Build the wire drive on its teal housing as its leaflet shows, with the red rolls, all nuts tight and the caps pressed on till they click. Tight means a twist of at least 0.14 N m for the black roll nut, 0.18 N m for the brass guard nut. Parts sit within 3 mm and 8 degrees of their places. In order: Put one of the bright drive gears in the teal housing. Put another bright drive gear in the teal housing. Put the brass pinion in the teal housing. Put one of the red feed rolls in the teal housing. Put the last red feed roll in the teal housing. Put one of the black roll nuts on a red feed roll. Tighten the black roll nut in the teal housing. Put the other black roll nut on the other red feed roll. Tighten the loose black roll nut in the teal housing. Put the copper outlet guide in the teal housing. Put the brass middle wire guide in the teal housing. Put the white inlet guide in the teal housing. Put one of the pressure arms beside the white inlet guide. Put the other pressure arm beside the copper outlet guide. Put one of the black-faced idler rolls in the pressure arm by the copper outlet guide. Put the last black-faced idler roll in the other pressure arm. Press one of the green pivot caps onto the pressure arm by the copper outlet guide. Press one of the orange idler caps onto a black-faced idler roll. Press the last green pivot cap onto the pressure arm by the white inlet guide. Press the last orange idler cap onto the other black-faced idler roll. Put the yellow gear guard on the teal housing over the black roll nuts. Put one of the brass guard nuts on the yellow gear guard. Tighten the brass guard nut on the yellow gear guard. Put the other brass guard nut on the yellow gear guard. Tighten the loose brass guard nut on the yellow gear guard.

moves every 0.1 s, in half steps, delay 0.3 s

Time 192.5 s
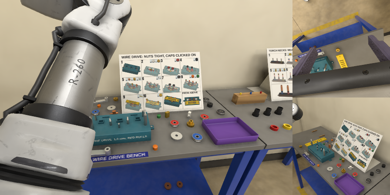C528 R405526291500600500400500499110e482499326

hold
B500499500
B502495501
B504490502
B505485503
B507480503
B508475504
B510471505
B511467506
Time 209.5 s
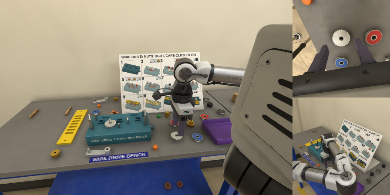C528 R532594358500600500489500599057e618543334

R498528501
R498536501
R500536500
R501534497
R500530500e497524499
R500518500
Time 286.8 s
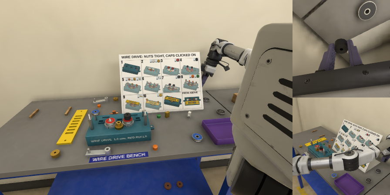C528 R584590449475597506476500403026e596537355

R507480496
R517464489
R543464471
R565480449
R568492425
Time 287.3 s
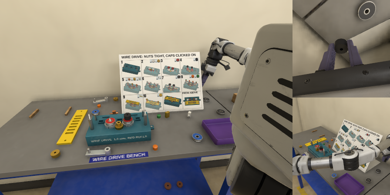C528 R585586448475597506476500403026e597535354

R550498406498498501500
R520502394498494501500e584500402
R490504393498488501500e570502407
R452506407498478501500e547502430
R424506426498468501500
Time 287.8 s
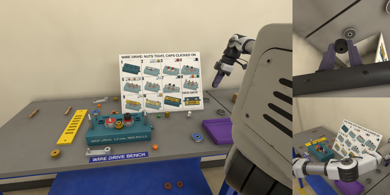C528 R598583428475597506477501403026e616532335

R405508438498462501500
R401510443498460501500
R401508443498460501500
R403508445498460501500
R403508445498460501500
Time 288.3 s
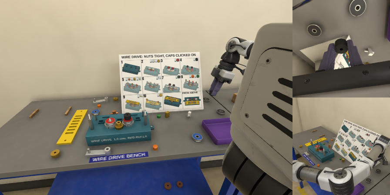C528 R580585409474597500504501400026e623532324

R404508444498460501500
R404506444500460500500e488508522
R404506444500460500500
R404508444498460501500
R407508445498460501500
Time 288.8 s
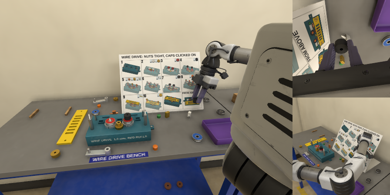C528 R555586395476597491538500408026e622533327

R409506448498462501500
R416508451500466500500
R439516464500474500500
R464524479500484500500
R486518493
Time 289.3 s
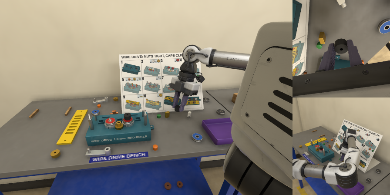C528 R532588381481597483567500426026e615533337

hold
hold
hold
hold
hold
hold
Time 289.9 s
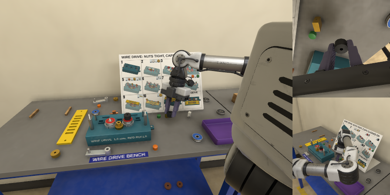C528 R527591378482597481572500431026e613535340

hold
R503520501
R503540501
R500550500e503530501
R500546500e503528501
R500536500e501522502
R500522500
hold
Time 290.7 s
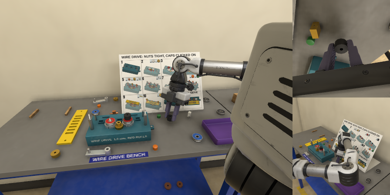C528 R527599378482597481572500431026e613540340

R500506500
hold
hold
R500506500500500500514
hold
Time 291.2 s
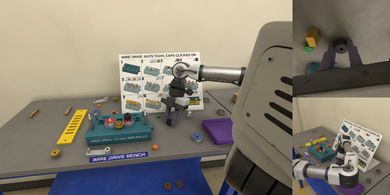C528 R527602378482597482572500431026e613541340

hold
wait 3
R500500500
hold
hold
R500478500500498500500
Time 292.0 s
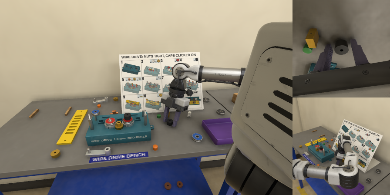C528 R527603378482597482572500431040e613541340

R500458500500492500500
R502450499503468498500
R503458498506444494500
R502474499508428494500
R502490499508422497500
R503500501508420497500
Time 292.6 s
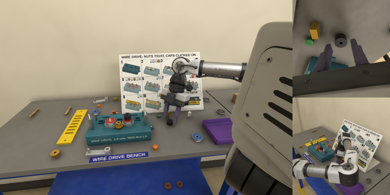C528 R528595378486597481582501442040e611536342

R503500501509420499500e486506515
R501500502510420500500
R501500502510420500500
R501502502509420503500
R500502500508420504500
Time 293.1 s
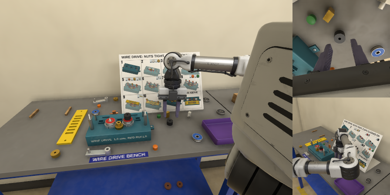C528 R528593378501599484600500508040e607536346

R500500500509420506500
R498500501507420507500
R497500502504422507500
R496500501504428507500
R497500499503442508500
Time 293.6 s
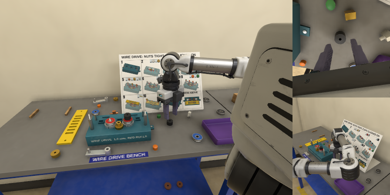C528 R528593378505600496570500571040e608538345

R500500500502458506500e506516494
R500500500499476503500
hold
hold
hold
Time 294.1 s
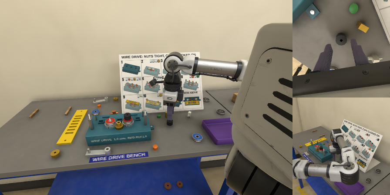C528 R528593379500600500525500597040e610541343

R500514500500498500500
R500526500500496500500
R500534500
R503534501500498500500
R503532501
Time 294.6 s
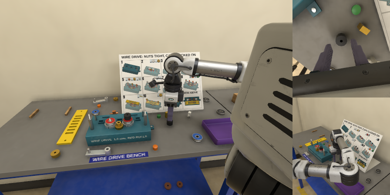C528 R528596379500600500522500598040e610543343

R500528500
R499518498
hold
hold
hold
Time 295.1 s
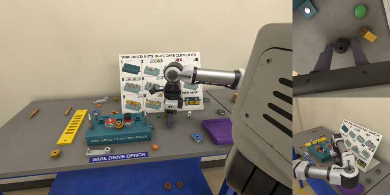C528 R528603379500600500521500598040e611546343

R500500500500500500460
hold
hold
hold
hold
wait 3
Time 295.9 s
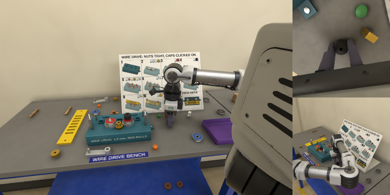C528 R528603379500600500521500598026e611546343

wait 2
R500474500
R500450500
R500432500
R498434501
R498456501
R500482500
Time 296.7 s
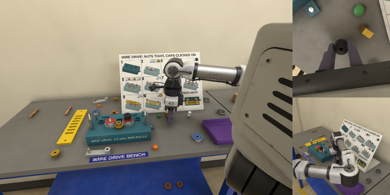C528 R528595378500600500521500598026e611542343

R500498500
Re498506501
hold
hold
R485494503502486499500
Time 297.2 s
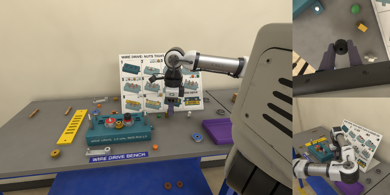C528 R528589379500600500521500598026e610539343

R469490504500470500500
R448482509500452500500
R433478512500440500500
R423474511500430500500
R419474509500426500500
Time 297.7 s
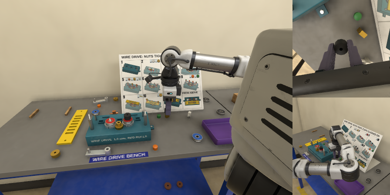C528 R522587380500600500502500600026e606539348

R420474503500426500500
R420478499501426502500
R421480491501426502500
R421484483500424500500e433468529
R423488475500424500500e436466524
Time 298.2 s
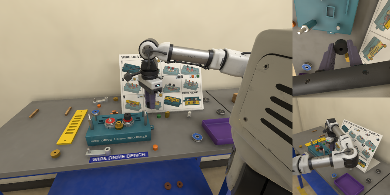C528 R502581381500600500442500581026e588536360

R424490469500426500500
R425494461500426500500
R427494456500426500500
R429496452500428500500
R434498455500434500500
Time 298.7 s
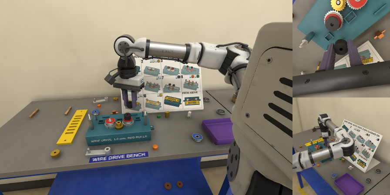C528 R482578375500600500404500527026e571531367

R448498465498446501500
R463498474498462501500
R481498486500480500500
hold
hold
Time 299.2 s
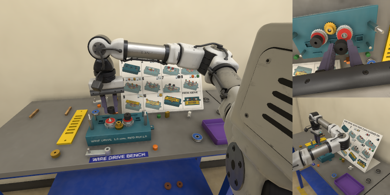C528 R467577365500600500403500475026e556532370

hold
R501516502
R501528502
R501532502
R501524502
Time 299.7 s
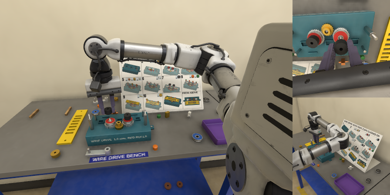C528 R466578364500600500404500472026e555532370

R503520501
R500520500
R500514500
hold
hold
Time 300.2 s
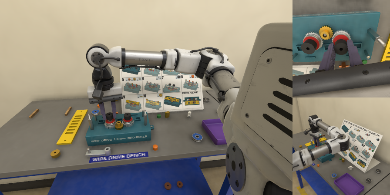C528 R467585364500600500404500472026e556536370

R500506500500522500500
R500506500500550500500
R500506500500580500500
R500504500500602500500
R500504500500614500500e502490499
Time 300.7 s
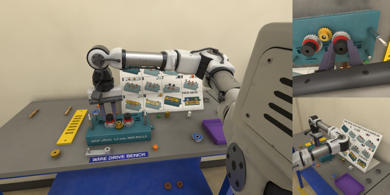C528 R467585364500600500401500488026e556535370

R500504500501618502500
R500504500501618502500
R498504501501618502500
R498504501501618502500
R498504501501618502500
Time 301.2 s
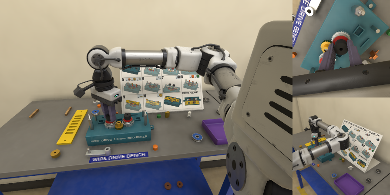C528 R467585364500600500433500574026e556531370

R499504503501618502500
R499504503503618501500
R498504504503618501500
R498504504503618501500e499482496
R498504504503618501500
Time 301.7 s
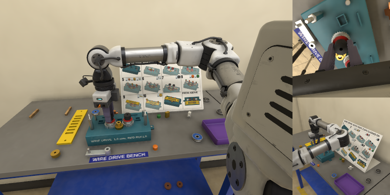C528 R467585364500600499529501596026e556526369

R499504506503618501500
R499504506503618501500
R499504506503618501500
R501504504502618499500
R501504504502618499500e497498499
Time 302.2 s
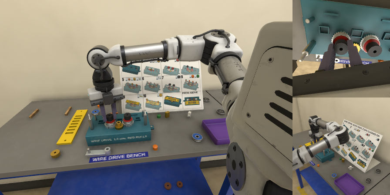C528 R467585364499600499597501524026e557520367

R501504504502618499500e498504501
R501504504502614499500
R501504504502594499500
R502504506502570499514
R503504505502540499508
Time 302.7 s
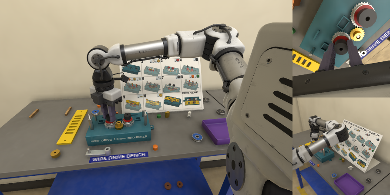C528 R466585364499600499571500430026e556516366

hold
hold
hold
hold
R499498498500496500500
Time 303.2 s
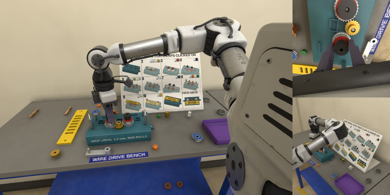C528 R467585364500600500545500411034e556513365

R499500498499478498500
R500500500499454498500e500520507
R500500500500424500500
R500500500500400500500
R500500500500388500500
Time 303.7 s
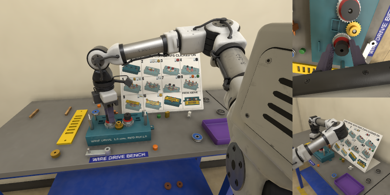C528 R467585364500600500558500419034e556515365

R500500500500386500500
R500500500500388500500
R500500500502388499500
R500502500501386497500
R500502500499386498500
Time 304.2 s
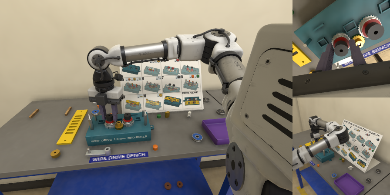C528 R467585364499600500600501500034e557522368

R498500501500386500500e500530507
R500500500500388500500
R500500500500388500500
R500500500499386498500
R500500500499386498500
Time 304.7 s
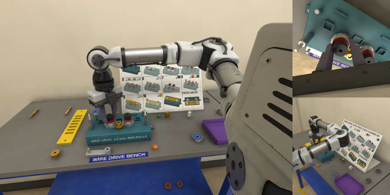C528 R467585364500600500554500584034e557528369

R500500500500386500500
R500500500500386500500
R500500500500388500500
R499500498499388498500
R500502500499386498500
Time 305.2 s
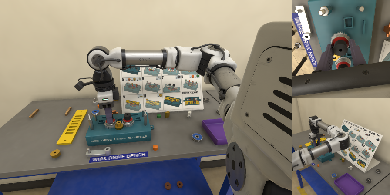C528 R467585364500600500457500590034e556533370

R500500500500386500500e497520502
R500500500500386500500
R500500500500386500500
R500500500500386500500
R500500500499388498500
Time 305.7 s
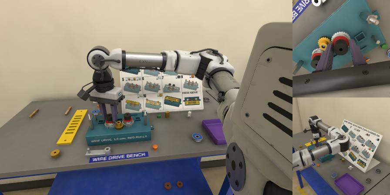C528 R467585364500600500401500512034e556537370

R500500500501392497500
R500500500500410500500
R500500500500432500500
R500500500500462500500
hold
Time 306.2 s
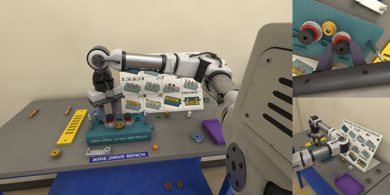C528 R467585364500600500432500427034e555540371

hold
R500500500500500500466
hold
hold
hold
hold
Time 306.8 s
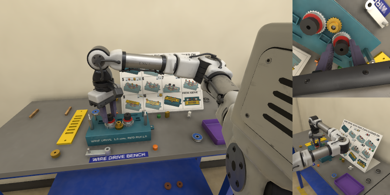C528 R467585364500600500445500416033e555540371

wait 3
R501500502500524500500
R501500502500550500500e500500500
R501500502502580499500
R501500502500600500500
R501500502501610502500
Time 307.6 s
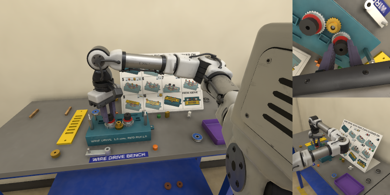C528 R467585364500600500437500422026e555540371

R501500502502614499500
R501500502500614500500e502492499
R500500500501614502500
R500500500503614501500
R500500500503614501500
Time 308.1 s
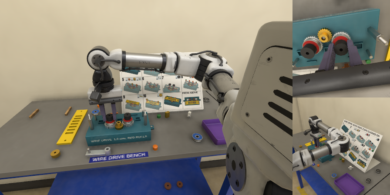C528 R467585364500600500400500502026e556537370

R498500501501614502500
R499500503503612501500
R499500503503612501500e499488498
R499500503503614501500
R499500503503614501500
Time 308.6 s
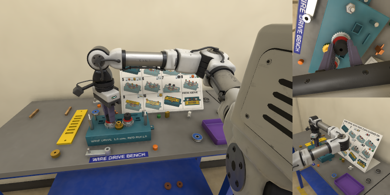C528 R467585364500600499448501585026e556533370

R499500503503614501500
R499500503503614501500
R499500503503614501500
R499500503503614501500
R499500503502614499500
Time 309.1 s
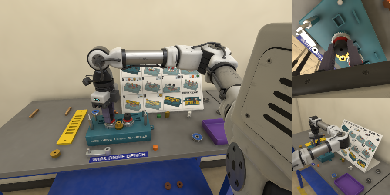C528 R467585364500600499544501590026e557529369

R501500504502614499500
R501498504502614499500e498476494
R501498504502614499500
R501498504502614499500
R501498504502614499500
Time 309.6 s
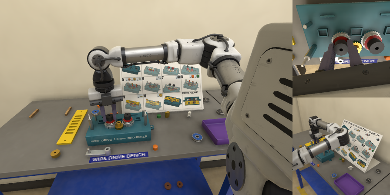C528 R467585364499600499599501510026e557523368

R501498504502610499500
R501498504502590499500
R501498504502566499514e497484495
R502498503502538499508
hold
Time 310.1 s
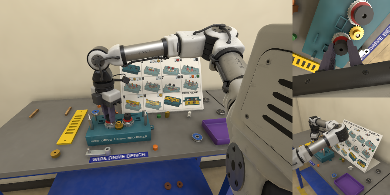C528 R466586364499600500564500423026e556515366

hold
hold
hold
R500500500500496500500
R500500500500476500500
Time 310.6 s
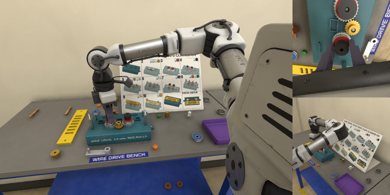C528 R467585364500600500544500410034e556515365

R500500500500452500500
R500502500499424498500
R500502500499402498500
R500500500500390500500
R500500500500386500500
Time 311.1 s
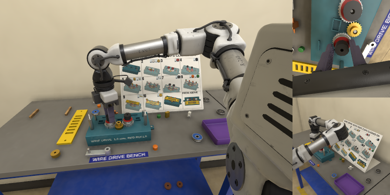C528 R467585364500600500564500423034e556517366

R500500500500386500500
R497500499500386500500
R500500500500386500500e500530507
R500500500502386499500
R500500500501388497500
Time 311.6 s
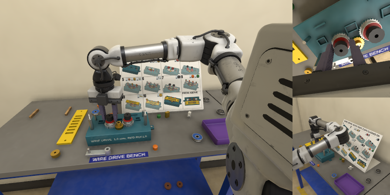C528 R467585364500600500600500510034e557523368

R499500498499388498500
R500500500500386500500
R501500502500386500500
R500500500499386498500
R500500500499388498500
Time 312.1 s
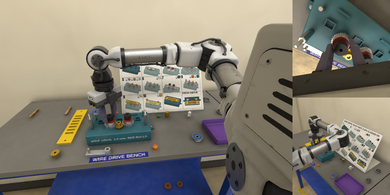C528 R467585364500600500545500589034e556529369

R500500500500388500500
R500500500500386500500e498526504
R500500500499386498500
R499502498499386498500
R500500500500386500500
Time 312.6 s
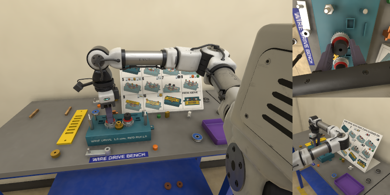C528 R467585364500600500449500586034e556534370

R500500500500386500500
R500500500500388500500
R500500500499388498500
R500500500499386498500
R500500500500390500500
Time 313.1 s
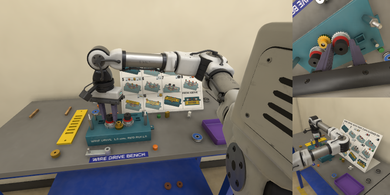C528 R467585364500600500400500502034e556538371

R500500500500410500500
R500500500500434500500
R499500498500462500500
hold
R500500500
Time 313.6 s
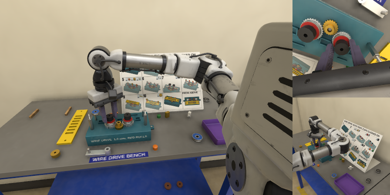C528 R467585364500600500436500423034e556540371

R500500500502500499466
hold
R500500500
hold
hold
